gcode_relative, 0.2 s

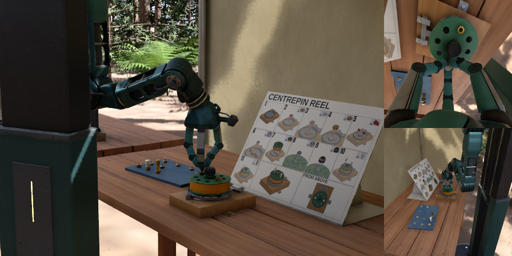R 121 -309 109, 0 0 -100, -76 65 0, 7, tips 0 -11 151, 10 6 152, -10 6 152. Base. Camera -1225 -934 477, 88 43 -18, 44 -90 1

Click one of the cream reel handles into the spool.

G91 G1 X0.6 Y0.9 Z-7.2 A0.0 B0.0 C0.0 S32.4
